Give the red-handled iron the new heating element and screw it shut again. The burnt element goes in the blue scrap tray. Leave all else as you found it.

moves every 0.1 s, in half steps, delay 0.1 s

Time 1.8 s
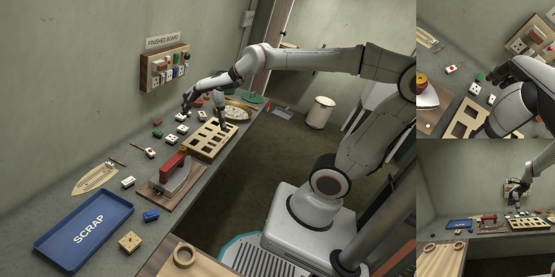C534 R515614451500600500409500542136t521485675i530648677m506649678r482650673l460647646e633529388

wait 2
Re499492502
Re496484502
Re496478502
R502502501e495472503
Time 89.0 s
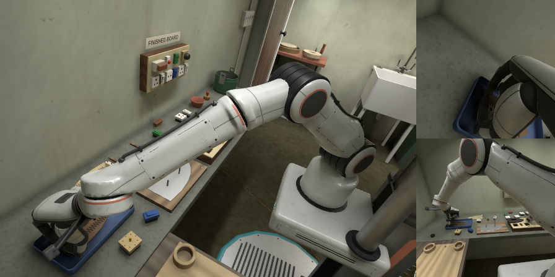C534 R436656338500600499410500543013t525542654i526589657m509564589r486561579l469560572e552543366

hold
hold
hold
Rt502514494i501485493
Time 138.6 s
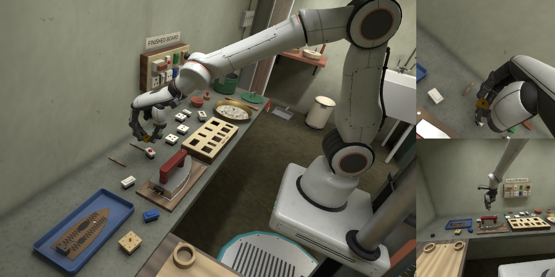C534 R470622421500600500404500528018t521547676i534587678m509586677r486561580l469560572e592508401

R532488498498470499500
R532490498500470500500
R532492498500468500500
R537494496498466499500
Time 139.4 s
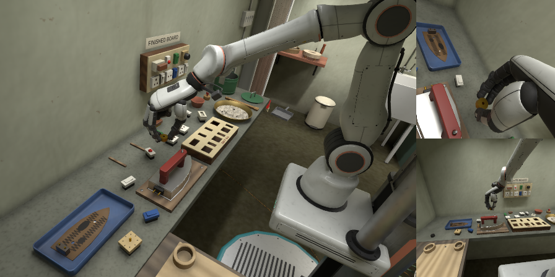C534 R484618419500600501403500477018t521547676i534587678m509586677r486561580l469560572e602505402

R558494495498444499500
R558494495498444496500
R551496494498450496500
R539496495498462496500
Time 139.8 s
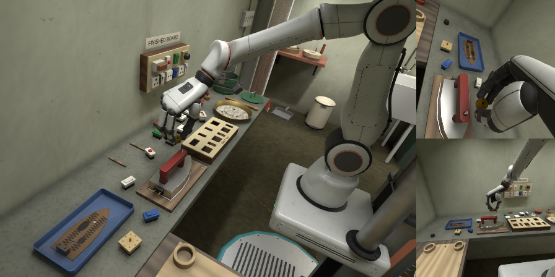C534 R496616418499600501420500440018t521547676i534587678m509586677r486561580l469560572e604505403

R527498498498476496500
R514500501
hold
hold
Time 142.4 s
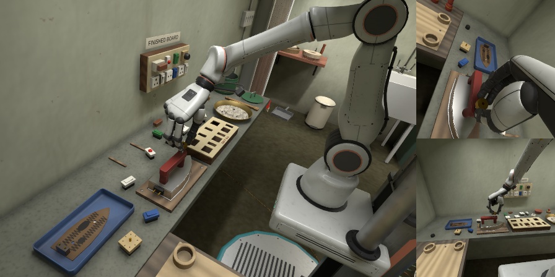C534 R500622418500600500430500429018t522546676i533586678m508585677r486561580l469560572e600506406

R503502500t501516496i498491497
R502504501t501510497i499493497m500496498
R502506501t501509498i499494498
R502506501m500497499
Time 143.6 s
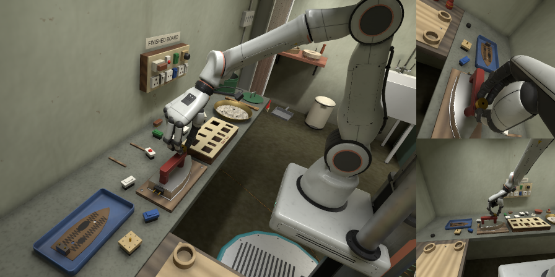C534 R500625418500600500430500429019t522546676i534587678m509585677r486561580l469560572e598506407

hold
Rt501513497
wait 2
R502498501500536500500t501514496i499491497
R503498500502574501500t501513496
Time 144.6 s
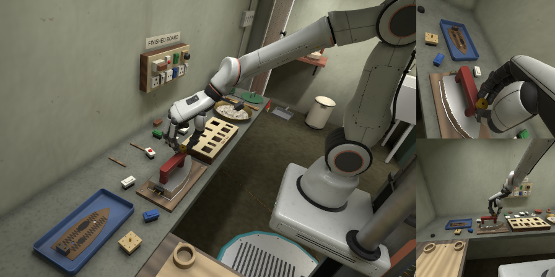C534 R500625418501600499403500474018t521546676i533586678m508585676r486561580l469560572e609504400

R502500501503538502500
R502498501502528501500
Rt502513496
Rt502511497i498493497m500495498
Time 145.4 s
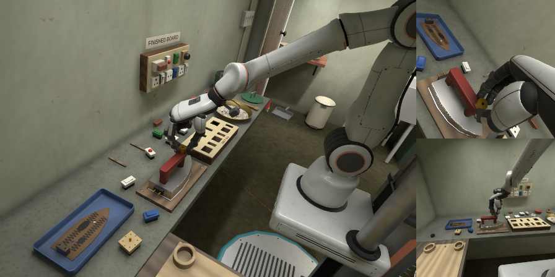C534 R500625418500600500400500498019t521545677i534586678m509585677r486561580l469560572e615503397

R494496498500502500500t500500499i501501500
Rt500500499i500503501m500503501
Rt500501499i500503500m500503500
Rt501499500i500506500m500505500r500500501l500500501
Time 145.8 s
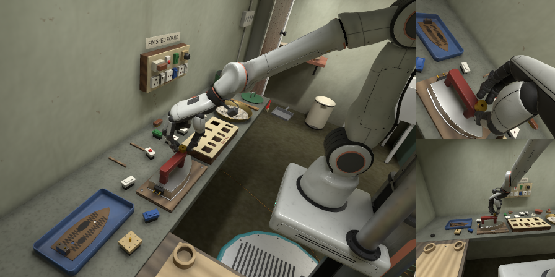C534 R499625418500600501400500499025t521541677i534588678m509586677r486561580l469560572e614503397

Rt501497500i500507500m500506500r500496504l500500504
Ri499505500m500505501r500497509l501497507
R502498501t501498500m500503501r500499506l502495506
R505498504498498499500t500501500m500502501r500500504l501497506
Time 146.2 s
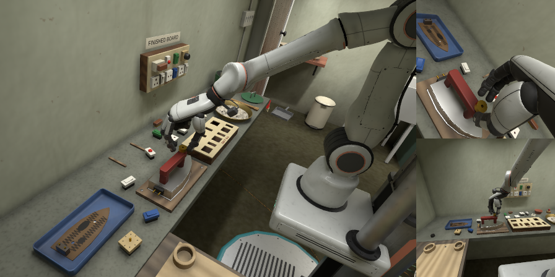C534 R499625417500600500400500499035t521538677i534594678m509593677r486557586l469558578e614503398

R504498501r500500503l501498504
R498498499
R492498494r500500503l501500502
R486498492r500500503l500501502
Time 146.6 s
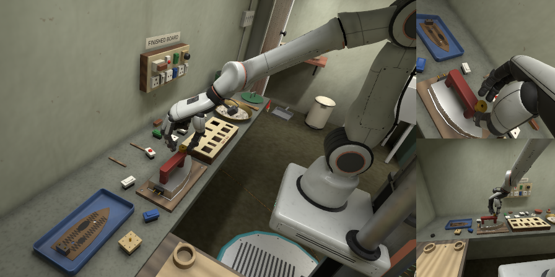C534 R498625417500600500400500498035t521538677i533594678m509594678r486557590l470555583e614503398

R486498492r500500503
R489500491
R490500490t502507499
R490498490t503509499r500500501
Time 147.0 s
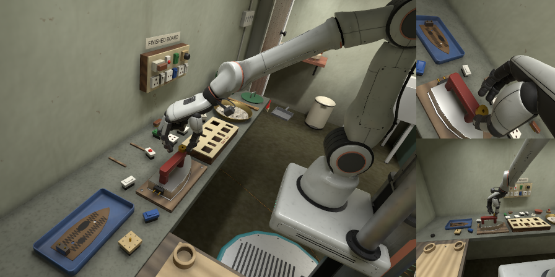C534 R496625415501600500400501498041t520532677i533594678m509594678r486557593l470556585e612503398

R489498491t503510498
R487498494t502512498
R485498496t500512498
R484498498t498512498
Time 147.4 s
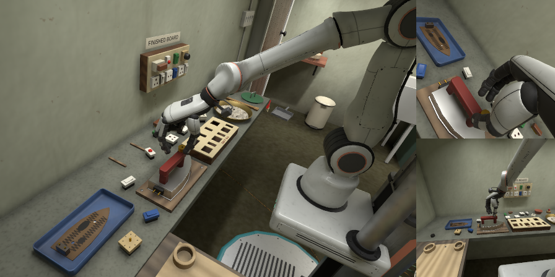C534 R494625413501600500400501498038t525535677i533594678m509594678r486557594l470556585e611503398

R484498500t497510498
R485498503t496507498
R485498506t494504499
R487498510t494501500
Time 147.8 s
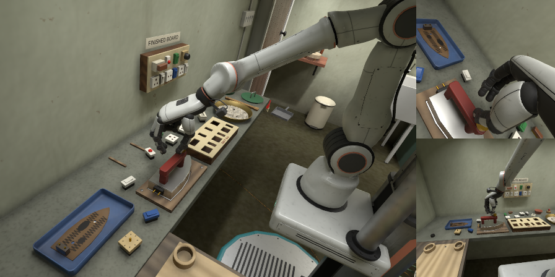C534 R491625413501600500400501498028t525545675i533594678m509594678r486557594l470556585e608504399

R488498511t494498500
R492498514t494497500
R493498515t496495501
R496500515t498494501
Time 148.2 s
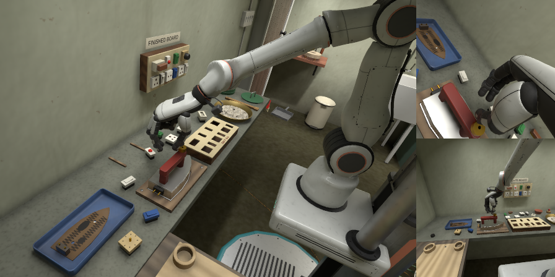C534 R488624416501600500400501498028t520545675i533594678m509594678r486557594l470556585e605504400

R498500516t498493501
R502500517t499493501
R506500518t500493501
R509498515
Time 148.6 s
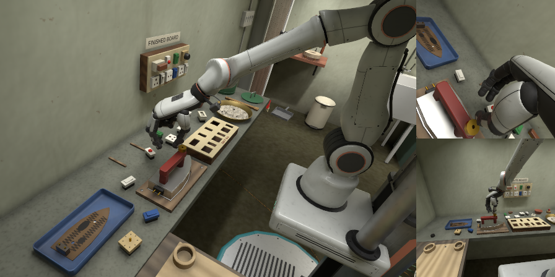C534 R487625418501600500400501498031t519542676i533594678m509594678r486557594l470556585e604505400

R512498514t500493502
R516500512t500493502
R517500511t501493502
R518500506
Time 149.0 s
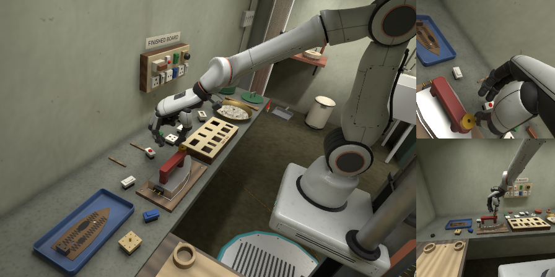C534 R489624421500600500400500498033t519540677i533594678m509594678r486557594l470556585e605504401

R519500502t502494501
R518500499
R518500499t503495500
R518500496t504497500
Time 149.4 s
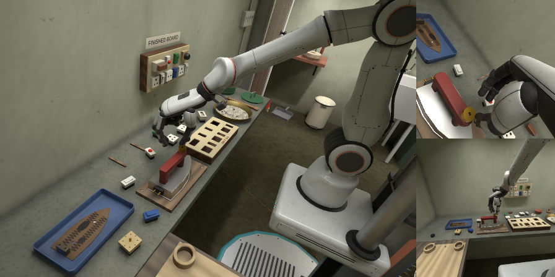C534 R492625422500600500400500498037t519536677i533594678m509594678r486557594l470556585e607504400

R517500495
R513500493t504501500
R512498492t504502500
R512498489t504503500
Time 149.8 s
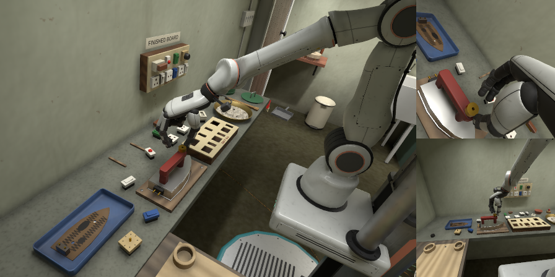C534 R495625422500600500400500498039t520534677i533594678m509594678r486557594l470556585e609504400

R510498487t504504500
R507500488t504504499
R506500487t505505499
R504498485
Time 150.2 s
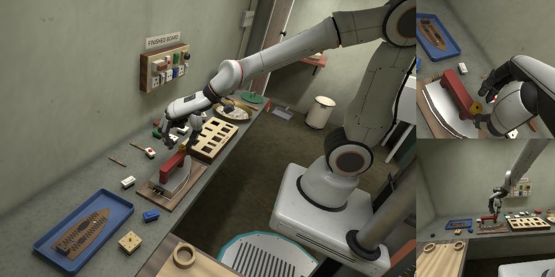C534 R496625420500600500400500498038t520535677i533594678m509594678r486557594l470556585e611503399

R501496486t505506499
R498498486t504507499
R496498486t503508499
R494498488t502509499
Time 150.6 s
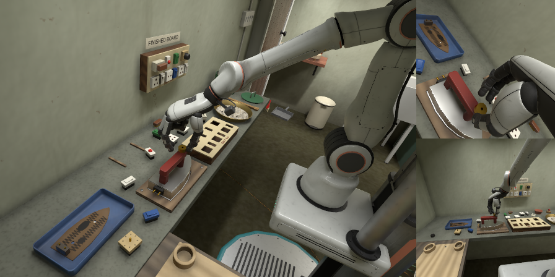C534 R497625416501600500400501498038t523535677i533594678m509594678r486557594l470556585e612503398

R490496490t502510499
R489496491t501510498
R488498493t500510498
R487498494t498510498
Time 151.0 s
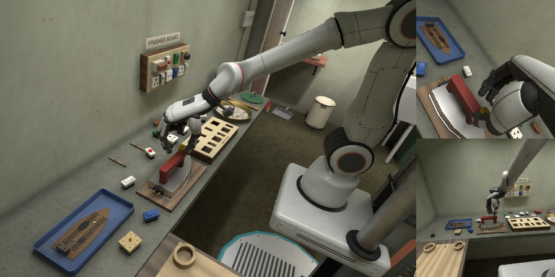C534 R496625414501600500400501498036t525537677i533594678m509594678r486557594l470556585e612503398

R485496496t497509498
R484496498t495509498
R483496499t494507498
R485498503t494504499
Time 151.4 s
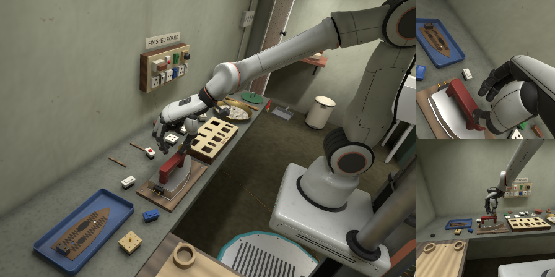C534 R492625413501600500400501498029t525544676i533594678m509594678r486557594l470556585e609504398

R485496506t494502499
R485496509t493500500
R486496512t492499500
R488496516t492497500
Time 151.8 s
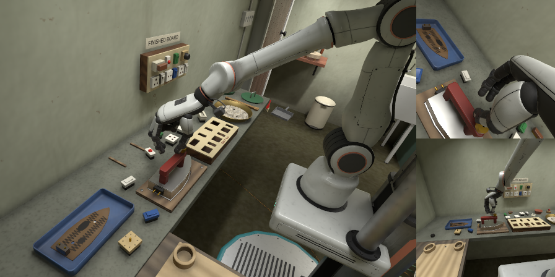C534 R489625413501600500400501498028t524545675i533594678m509594678r486557594l470556585e607504399

R492496517t493495500
R495498516t495494501
R497500513t497493501
R500500510t499493501
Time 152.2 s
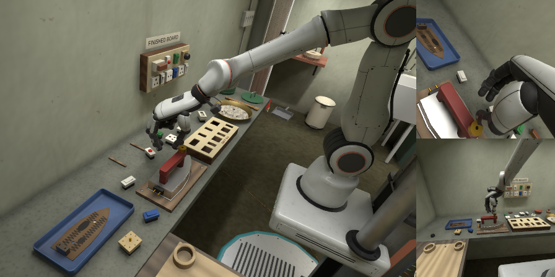C534 R487625416501600500400501498030t518543675i533594678m509594678r486557594l470556585e605504400

Rt500493501
Rt500493502
Rt501492502
R506500502
R507500508t502492501
R507500513t502492501
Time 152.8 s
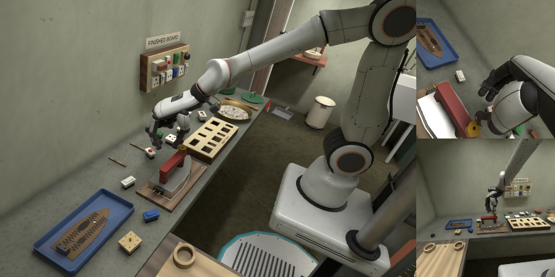C534 R487624417500600500400500498032t519541676i533594678m509594678r486557594l470556585e604504400

R508500516t500492501
R510500516
R514500514t498491501
R517500511
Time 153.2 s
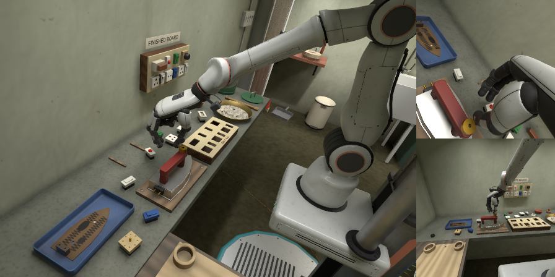C534 R487624420500600500400500498033t522540676i533594678m509594678r486557594l470556585e604505401

R518500506
R519500505
R519500502
R518500499t502496501
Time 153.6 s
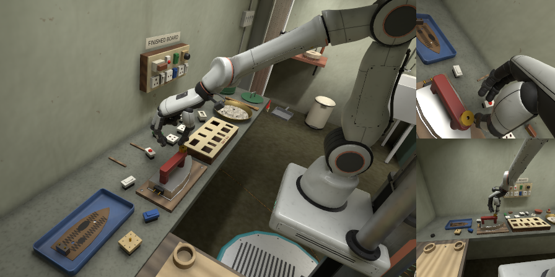C534 R490624422500600500400500498037t520536677i533594678m509594678r486557594l470556585e606504401

R518500496t502499501
R515498494t503501501
R513498493t503502500
R513500493t504503500
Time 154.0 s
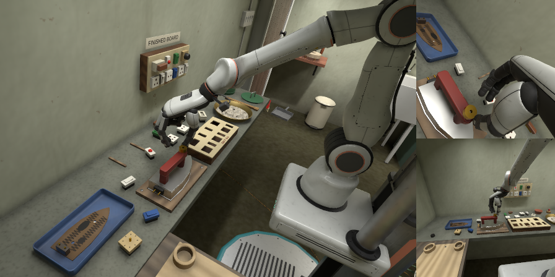C534 R494625422500600500400500498040t519533678i533594678m509594678r486557594l470556585e609504400

R512500492t505504500
R509498489t505504500
R507498488t505504499
R506498487t506505499
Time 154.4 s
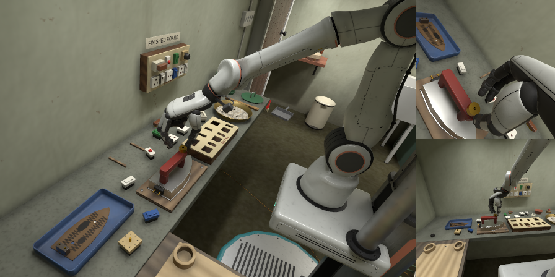C534 R496625421500600500400500497038t519535678i533594678m509594678r486557594l470556585e611503399

R504498485t505506499
R501498486t506507499
R497498485
R494498485t506508498
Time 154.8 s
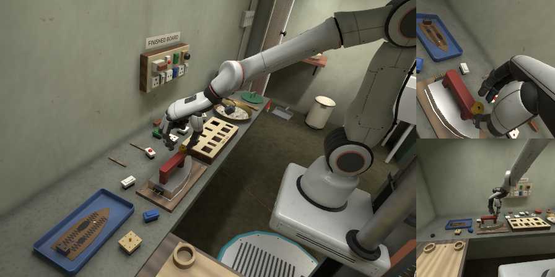C534 R497625418501600500400501497038t520535677i533594678m509594678r486557594l470556585e612503398

R493498487t505510498
R492496488t503512498
R490496490t501511498
R488496493t499510498
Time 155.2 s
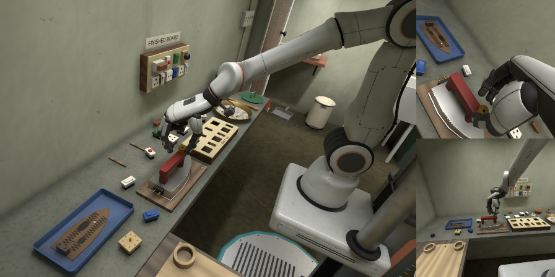C534 R496625415501600500400501498037t525536677i533594678m509594678r486557594l470556585e612503398

R487496494t498509498
R485496496t496508498
R484496498t495507498
R484498500t494505499
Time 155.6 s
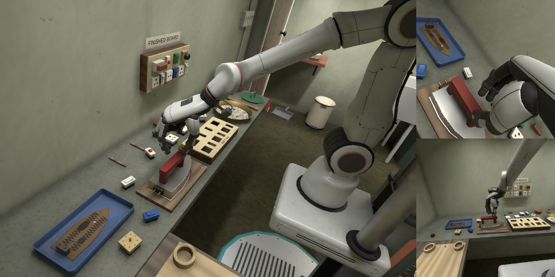C534 R494625413501600500400501498031t527542676i533594678m509594678r486557594l470556585e610503398

R485498503t494503500
R483498505t494500500
R484498508t493500500
R486498512t492499500
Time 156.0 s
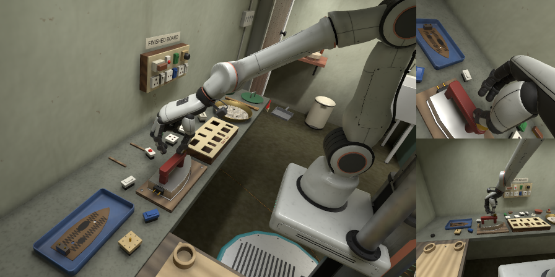C534 R491625413501600500400501498030t525544676i533594678m509594678r486557594l470556585e608504399

R489498514t492498500
R490496515t491496500
R494496518t493494500
R496498518t495493501
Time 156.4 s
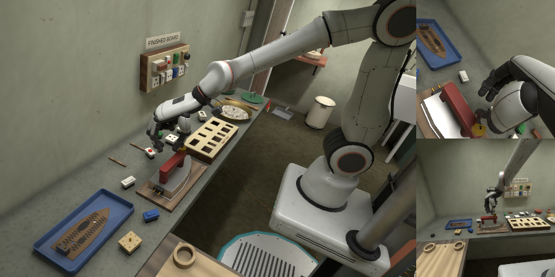C534 R488625415501600500400501498028t520545676i533594678m509594678r486557594l470556585e605504400

R501500518t497493501
R504500518t499493501
R506498518t500492501
R508498516500500500500t500492502
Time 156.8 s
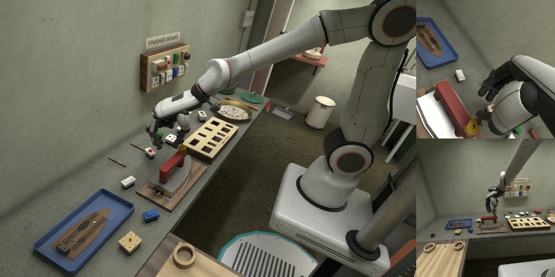C534 R487625418500600500400500498030t518543675i533594678m509594678r486557594l470556585e604504400

R512498514t501492502
R516498512t501492502
R518500509t503494501
R516500505
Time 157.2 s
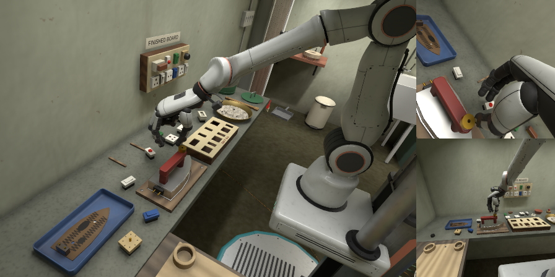C534 R489624421500600500400500498036t518537677i533594678m509594678r486557594l470556585e605504401

R516500502t503497500
R517500501t504497500
R517500498t504498500
R517498495t505498501
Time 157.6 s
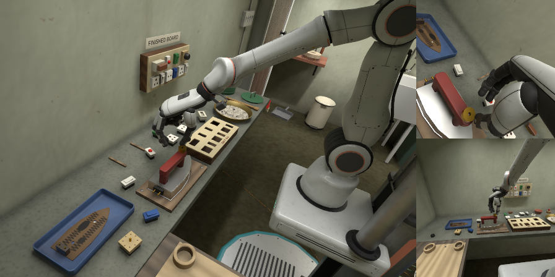C534 R492625422500600500400500498037t519536677i533594678m509594678r486557594l470556585e607504400

R515498494t505499501
R513500493
R513500490t505501500
R512498489t505502500
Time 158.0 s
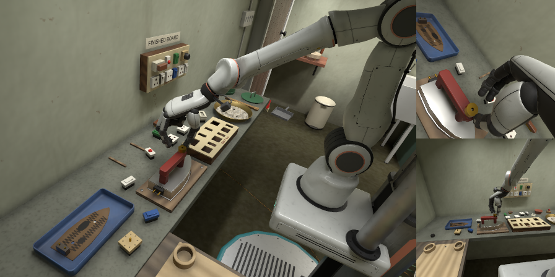C534 R495625421500600500400500498038t520535677i533594678m509594678r486557594l470556585e610503399

R507498488t506503500
R506500487t505504499
R503500487t505505499
R504498488t504506499
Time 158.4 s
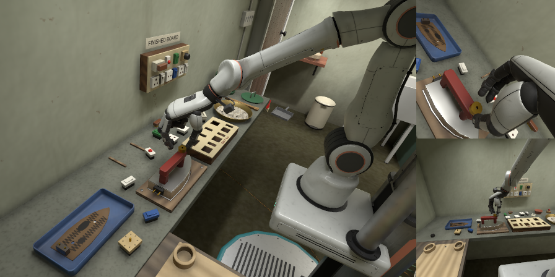C534 R496625419501600500400501498039t521534677i533594678m509594678r486557594l470556585e611503399

R512496492t504507499
R518498496t503507499
Rt501506499
R504498501t498501500
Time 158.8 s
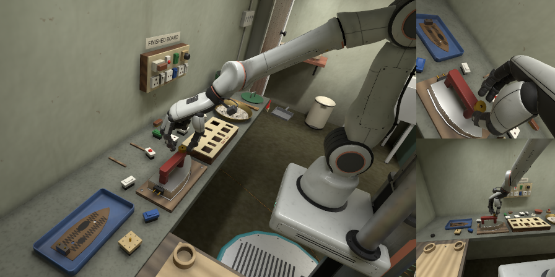C534 R499625418501600500400500498033t525540676i533594678m509594678r486557594l470556585e614503398

Rt496498500
hold
hold
Rt499499500
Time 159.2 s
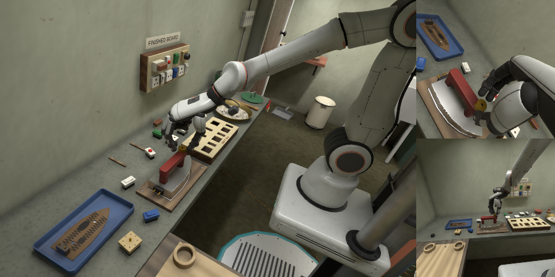C534 R499625418501600500400501498034t522540676i533594678m509594678r486557594l470556585e614503398

R500498500
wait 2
R496502499
R492506497502502501500
R488504493
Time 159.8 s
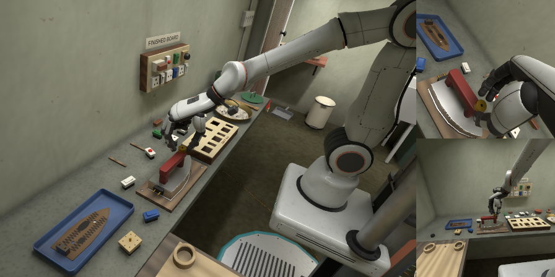C534 R499625418501600500400501498034t521539676i533594678m509594678r486557594l470556585e614503398

R486500492
R486498492
R490500490t502506500
R490500490499500502500t503509499
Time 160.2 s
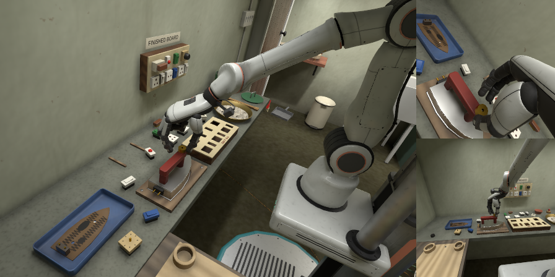C534 R496625416501600500400501499041t519532677i533594678m509594678r486557594l470556585e612503398

R489498491t503511499
R487498494t502512498
R485498496t500513498
R486498499t498513498
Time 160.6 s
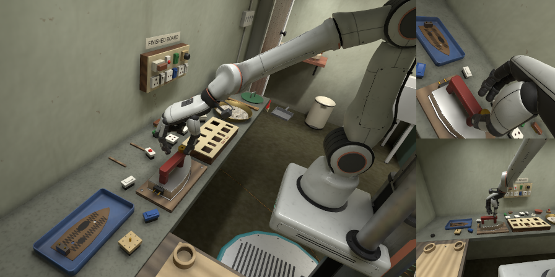C534 R495626414501600500400501499039t524534678i533594678m509594678r486557594l470556585e611503398

R484498500t497511498
R485498503t496508498
R486498504t495504499
R488496508t494501499
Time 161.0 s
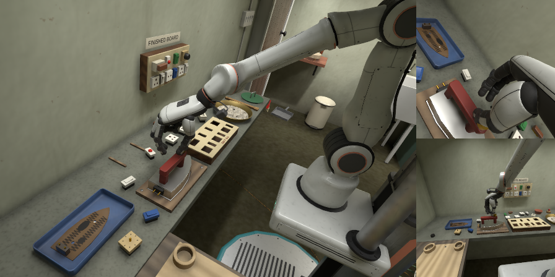C534 R491626413500600500400500499028t525545676i533594678m509594678r486557594l470556585e608504399

R488496511t494500499
R489498514t493498500
R490498515t495495501
R496498515t497494501
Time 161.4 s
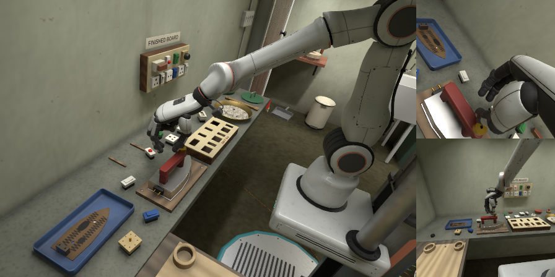C534 R488625415500600500400500499027t520546675i533594678m509594678r486557594l470556585e605504400

R499500514t498494501
R502500517t499493501
R504500518t499493501
R506498518t500493501
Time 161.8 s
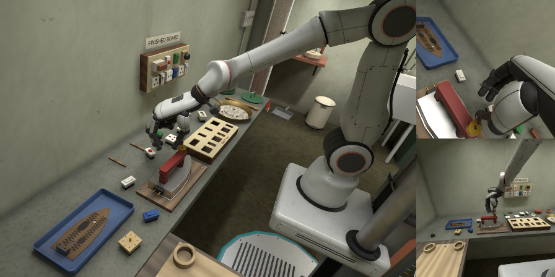C534 R487625418500600500400500499030t519543676i533594678m509594678r486557594l470556585e604505400

R509500515t500492501
R511500512t501493501
R514500511t502494501
R517498508
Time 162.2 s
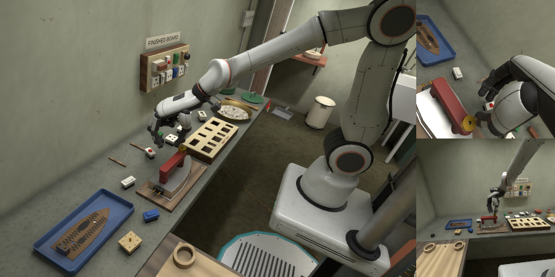C534 R488625421500600500400500499034t519540676i533594678m509594678r486557594l470556585e604505401

R519498505
R519500502t502495501
R518500499t503496501
R517498498t504498501
